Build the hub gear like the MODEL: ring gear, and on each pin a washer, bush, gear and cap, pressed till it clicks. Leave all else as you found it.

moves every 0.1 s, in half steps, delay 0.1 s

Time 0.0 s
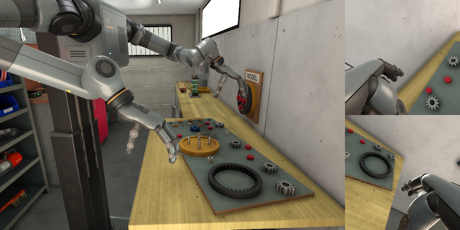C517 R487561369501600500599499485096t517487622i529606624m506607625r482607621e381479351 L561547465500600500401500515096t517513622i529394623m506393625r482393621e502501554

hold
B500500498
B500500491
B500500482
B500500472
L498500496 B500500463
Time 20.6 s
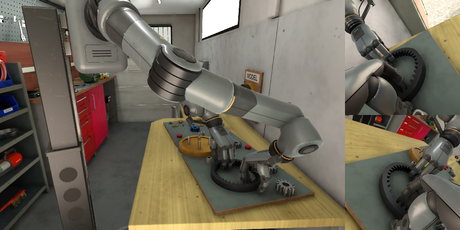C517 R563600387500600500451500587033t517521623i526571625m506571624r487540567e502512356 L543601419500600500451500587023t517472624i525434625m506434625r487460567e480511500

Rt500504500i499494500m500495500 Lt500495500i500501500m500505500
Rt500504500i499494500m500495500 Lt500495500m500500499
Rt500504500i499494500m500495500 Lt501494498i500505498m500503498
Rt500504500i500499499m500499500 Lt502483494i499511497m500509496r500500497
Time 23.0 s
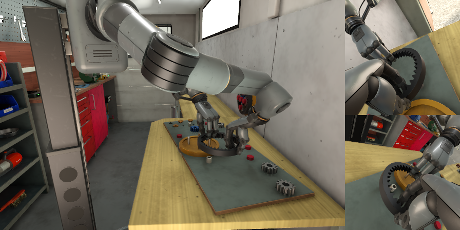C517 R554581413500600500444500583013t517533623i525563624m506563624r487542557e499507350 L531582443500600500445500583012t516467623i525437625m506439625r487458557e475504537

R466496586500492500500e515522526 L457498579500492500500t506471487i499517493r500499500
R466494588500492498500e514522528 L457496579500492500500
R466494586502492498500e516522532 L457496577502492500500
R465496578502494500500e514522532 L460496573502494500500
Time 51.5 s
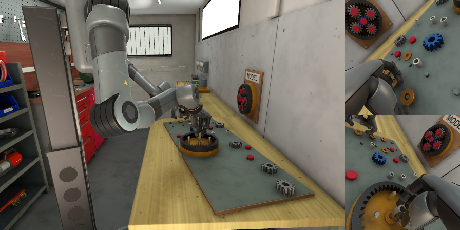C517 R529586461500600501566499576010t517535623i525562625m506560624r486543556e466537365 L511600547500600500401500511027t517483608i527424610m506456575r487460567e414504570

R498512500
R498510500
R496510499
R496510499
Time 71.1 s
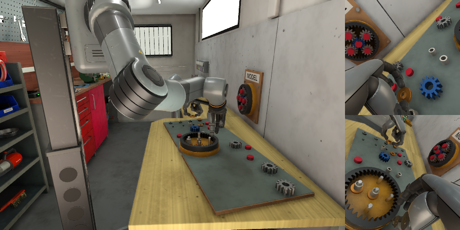C517 R543578444499600501538500593022t517528624i525566625m506566625r487540566e484519350 L528588522500600500400500508014t517475608i526435609m506455564r486457556e428512565

R565496454498530500500 L505496388500496500500
R558500459500524500500 L505496388500496500500
R538510473500514498500 L505496390500496500500e541538447
R516520488 L505496392500496500500e544534443
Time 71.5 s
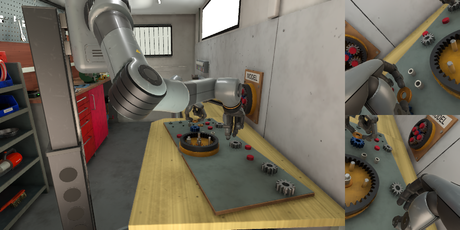C517 R557578435499600501557500582022t517528624i525566625m506566625r487540566e484519350 L529587497500600500400500505014t517475608i526435609m506455564r486457556e435523555

R504516499 L506496398e540530441
L504500412498498500500e534526444
L502510442
L501520474
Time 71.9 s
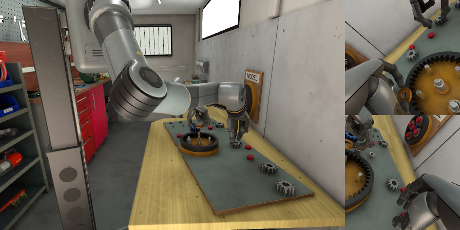C517 R560581433500600501559499581022t517528624i525566625m506566625r487540566e483520351 L530587476500600500400500502014t517475608i526435609m506455564r486457556e444529543

L499516494
L498506500
hold
L500500500
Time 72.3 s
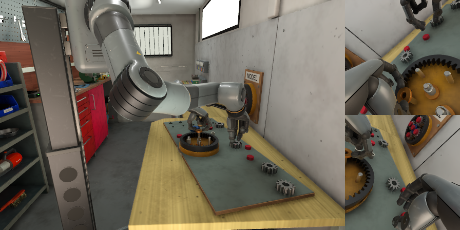C517 R560581434500600501559499581022t517528624i525566625m506566625r487540566e483520351 L530589472500600500400500502014t517475608i526435609m506455564r486457556e444531540

hold
L500504498
L498508498
L498508500
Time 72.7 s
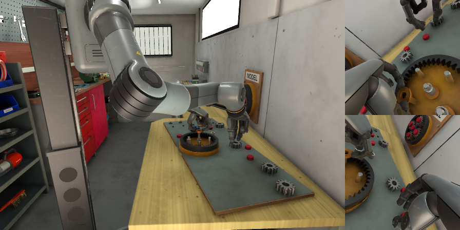C517 R560581433500600501559499581022t517528624i525566625m506566625r487540566e483520351 L530590472500600500400500502014t517475608i526435609m506455564r486457556e444531539

L502506502
L502508502
L500510500
L500510500
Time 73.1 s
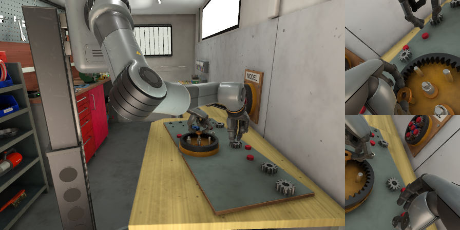C517 R560581434500600501559499581022t517528624i525566625m506566625r487540566e483520351 L530592472500600500400500502014t517475608i526435609m506455564r486457556e444532539

L500510500
L498510500
L498510500
L500510500
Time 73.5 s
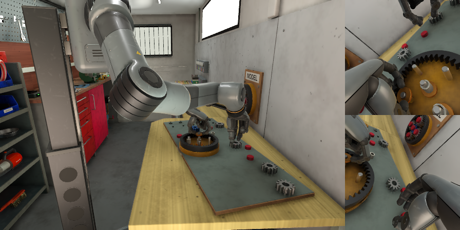C517 R560581434500600501559499581022t517528624i525566625m506566625r487540566e483520351 L530594472500600500400500502014t517475608i526435609m506455564r486457556e444532538

L500510500
L500506500
hold
hold
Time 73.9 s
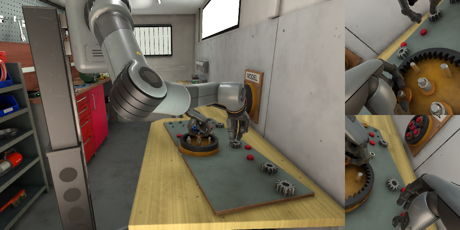C517 R560581433500600501559499581022t517528624i525566625m506566625r487540566e483520351 L530596472500600500400500502014t517475608i526435609m506455564r486457556e444533538

Lt501497499i500504499
Lt500499500i500501500
Lt500501500i500499500
Lt500502500i500498500
Lt500503500i500497500
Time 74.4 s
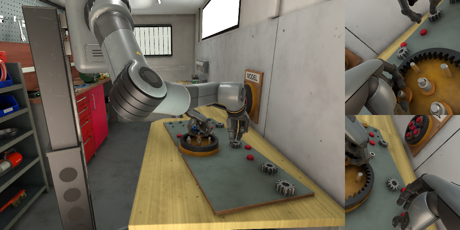C517 R560581433500600501559499581022t517528624i525566625m506566625r487540566e483520351 L530596472500600500400500502014t517475608i526435610m506455564r486457556e444533538

Lt500504500i500494500m500501505r500502504
Lt500502499m500500506r500501505
Li500497499m500500506r500501505
Lm500500504r500501504
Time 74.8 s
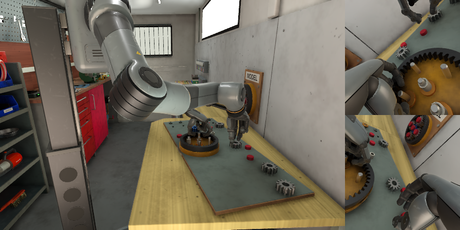C517 R560581433500600501559499581022t517528624i525566625m506566625r487540566e483520351 L530596472500600500400500502020t517479608i526429610m506456568r487459559e444533538

Lr500501503
hold
hold
R498502516500498500500t500495500i500505500m500505500 L500486502t500505500i500495500m500500502r500500502
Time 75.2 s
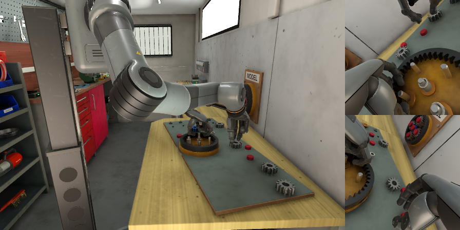C517 R560581433500600501559499581022t517528624i525566625m506566625r487540566e483520351 L530596472500600500400500502020t517479607i526429609m506456572r487459564e444533538

R495506536500494500500t500489500i501511500m500511500 L501474508
R490510561500488500500t500485500i501515500m500515500 L504472533m500500502r500500502
R487512581500482500500 L508478562m500500502e492476543
R487514599500476500500 L511488584500502500500r500500501e489468553
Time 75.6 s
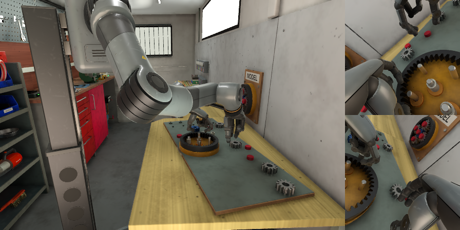C517 R558582443500600501553499585046t517516624i526578625m506578625r487540566e486523354 L531591476500600500400500502027t517483607i527424609m506456574r487460566e443531540

R486516607500470500500 L513498597
R483516609500468500500 L515502601500504500500
R483516609500468500500 L513504601
R483516609500470500500 L515502601500504500500
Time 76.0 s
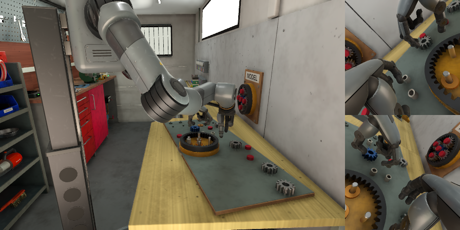C517 R555586466500600500534500594053t517512624i527582625m506582625r487540566e496528368 L534591497501600500400501504027t517484607i527424609m506456575r487460566e439525551

R484514607502472500500 L513504601e488460541
R485514597502476500500 L515502601500504500500
R489516583500480500500 L515504601
R493522554500488500500 L515502601500504500500
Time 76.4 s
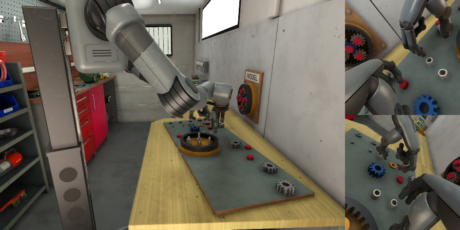C517 R552589488499600500514500599053t517512624i527582625m506582625r487540566e505529385 L537592519500600500400500507027t517484607i527424609m506456575r487460566e436516560

R495524524 L513502601
R497518506 L513502599500502500500
L513502597500502500500
L512504588502502500500
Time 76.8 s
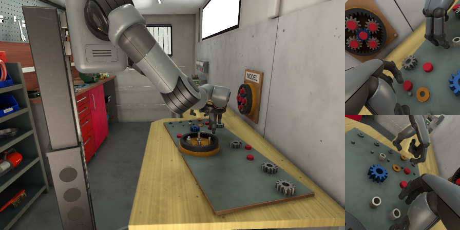C517 R551593493500600500511500599053t517512624i527582625m506582625r487540566e506530393 L540592541500600499400500509027t517484607i527424609m506456575r487460566e436509565

L510508574502502500500e517470508
L506516547e516484502
L501520520
L498516502
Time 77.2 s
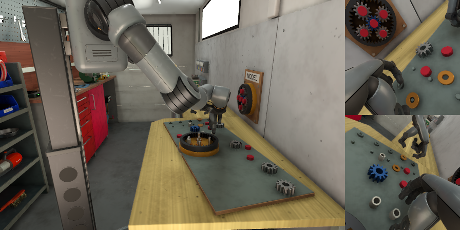C517 R551594493500600500511500599053t517512624i527582625m506582625r487540566e506530393 L542595554500600500401500510027t517484607i527424609m506456575r487460566e440503567

hold
hold
hold
hold
hold
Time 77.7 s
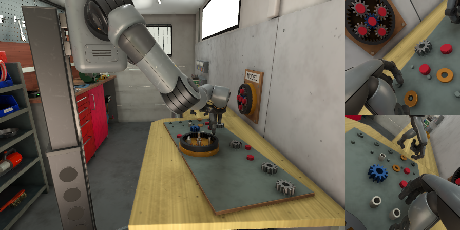C517 R551593493500600500511500599053t517512624i527582625m506582625r487540566e506530393 L542596554500600500401500510027t517484607i527424609m506456575r487460566e440504566

L500502498
L500508498
L498512500
L498512500
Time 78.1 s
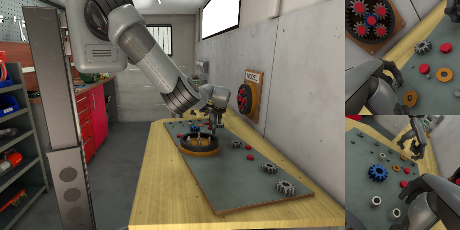C517 R551593493500600500511500599053t517512624i527582625m506582625r487540566e506530393 L542597554500600500401500510027t517484607i527424609m506456575r487460566e440504566

L500510500
L500510500
L500510500
L500510500
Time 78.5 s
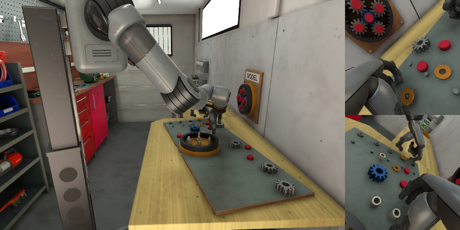C517 R551593493500600500511500599053t517512624i527582625m506582625r487540566e506530393 L541600554500600500401500510027t517484607i527424609m506456575r487460566e441506565

L500512500
L500512500
L500510500
L500510500
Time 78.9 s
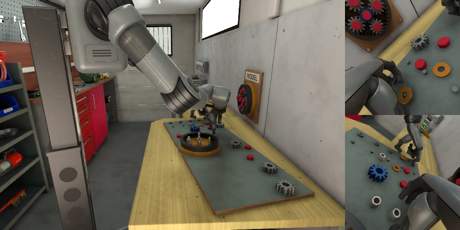C517 R551593493500600500511500599053t517512624i527582625m506582625r487540566e506530393 L542602554500600500401500510027t517484607i527424609m506456575r487460566e441507564

L500512500
L500512500
L500510498
L500510500
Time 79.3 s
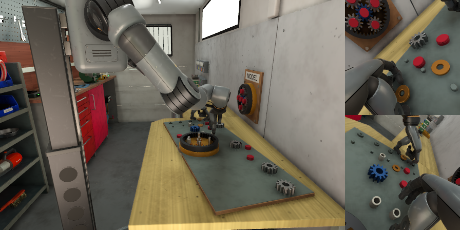C517 R551593493500600500511500599053t517512624i527582625m506582625r487540566e506530393 L542605554500600500401500510027t517484607i527424609m506456575r487460566e442509563

L498508502
L498504500
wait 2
L500494500t501501501
L502486502i500500501
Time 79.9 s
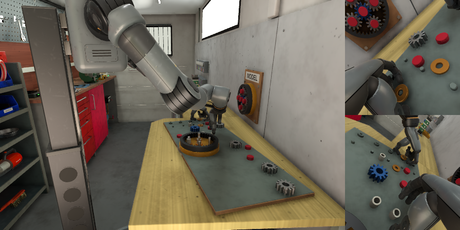C517 R551593493500600500511500599053t517512624i527582625m506582625r487540566e506530393 L542606554500600500401500510027t517483607i527424608m506456575r487460566e442510562

L502486502
L500494500
hold
hold
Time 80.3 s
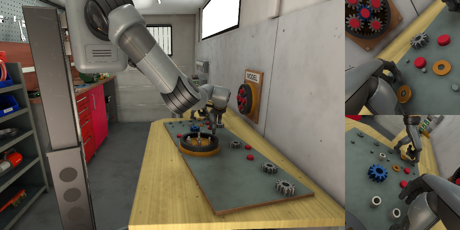C517 R551593493500600500511500599053t517512624i527582625m506582625r487540566e506530393 L542604554500600500401500510028t518484608i527424609m506456575r487460566e442508563

Lt500500499
hold
Lt500495500i500505500
hold
Li500505500
Lt500497500i500505500
Li500505500
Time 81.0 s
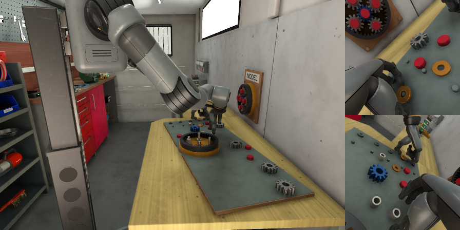C517 R551593493500600500511500599053t517512624i527582625m506582625r487540566e506530393 L542604554500600500401500510021t518480608i526428609m506456575r487460566e442508563

Lt499498500i499505500
Lt499497500i499506500
Lt500496500i500503500
Lt501499499i500502499
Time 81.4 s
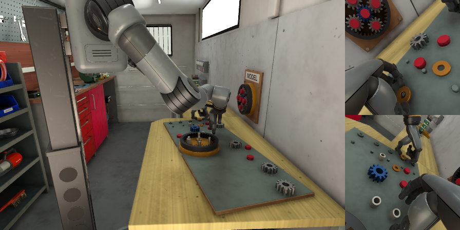C517 R551593493500600500511500599053t517512624i527582625m506582625r487540566e506530393 L542604554500600500401500510016t517478608i526434610m506456575r487460566e442508563

Lt501497498i500503497m500500497r500500498
L500500500i500504497r500500497
L500498500t501495499i500506498m500500497
L500494500m500500497r500500497
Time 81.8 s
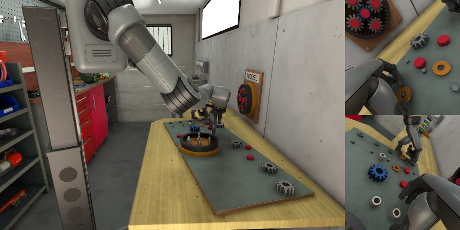C517 R551593493500600500511500599053t517512624i527582625m506582625r487540566e506530393 L542604554500600500401500510014t517476608i526435609m506456573r487459565e442508563

L500492500m500500497r500500497
L500492500m500500497
L500496500m500500497r500500497
hold
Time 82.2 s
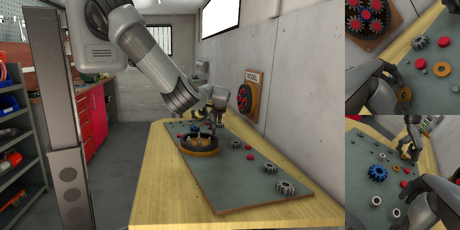C517 R551593493500600500511500599053t517512624i527582625m506582625r487540566e506530393 L542603554500600500401500510014t517476608i526435609m506456569r487459561e442508564

Lm500500497r500499497
hold
R500490500 L500496500m500500497r500499498
R500476500 L500488500
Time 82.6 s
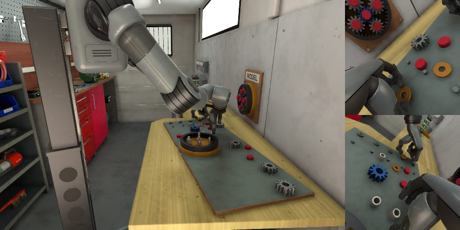C517 R551593493500600500511500599053t517512624i527582625m506582625r487540566e506530393 L542602554500600500401500510014t517476609i526435609m506456566r487459558e442508564

R502458486 L500476500
R507444467500502500500 L498466498t501496498m500499499r500499499
R510448439500510500500 L498458482500504500500
R516468413500522500500 L500450456500508500500
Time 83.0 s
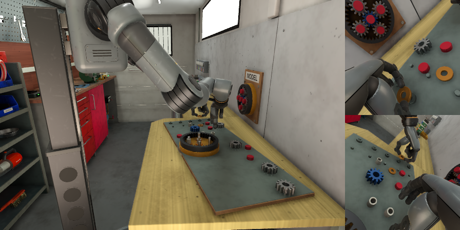C517 R552584488500600500512500599053t517512624i527582625m506582625r487540566e507528388 L542597554500600500401500511014t517476608i526435609m506456564r486458557e440505566

R518486397500530500500 L500456427500516500500
R520492394500534500500 L498476407500528500500e516484502
R520494396500538500500 L500492397500536500500e529484496
R519494402500538500500e447498440 L501496401498538500500
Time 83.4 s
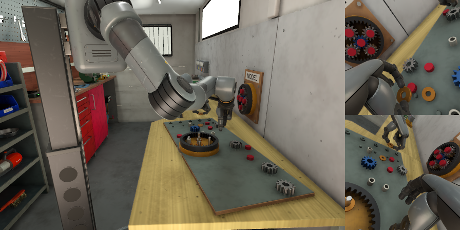C517 R556580467500600501535499594053t517512624i527582625m506582625r487540566e500527372 L542590538500600501403500526014t517475608i526435609m506455563r486457556e441502567

R519494404500536500500e446496448 L498496407498538500500
R519494404498536500500 L498496413500538500500
R519494402498538500500 L499496417500538500500
R520494398500536500500 L499496417500538502500
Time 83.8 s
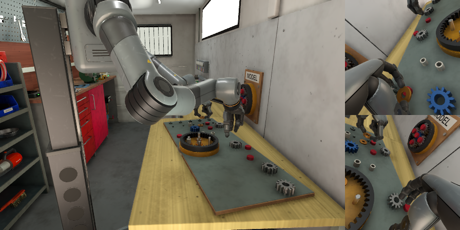C517 R560579446500600501559499580053t517512624i527582625m506582625r487540566e489526359 L541589518501600500415501552014t517475608i526435609m506455563r486457556e449499565

R520494400500532500500 L499496417500538502500
R517496407498528500500 L499496419500538500500
R513504431498520500500 L501496419500538500500
R507516463 L499496419500538500500
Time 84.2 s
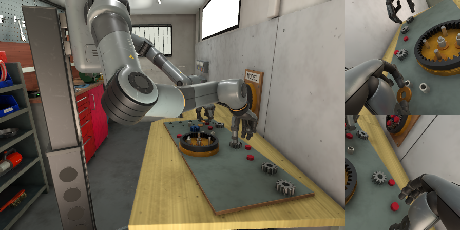C517 R564578425500600501576499565053t517512624i527582625m506582625r487540566e479522351 L541589500500600500433500574014t517475608i526435609m506455563r486457556e460494560

R502520486 L499496417500538500500
R500512498 L499498415500538502500
R500504500500502500500 L500496411500538500500
L499494405500538500500
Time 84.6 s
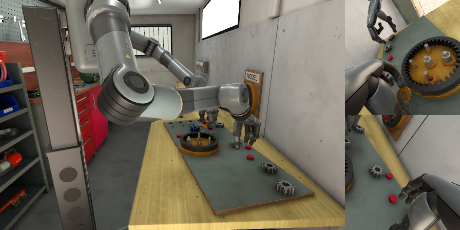C517 R565581422500600500578499563053t517512624i527582625m506582625r487540566e477522350 L541588482500600500457500590014t517475608i526435609m506455563r486457556e470494551

R498498500500500500500 L499496405500536500500e537516438
L498498407498532500500e535516436
L500504427500524500500
L499516460500512500500
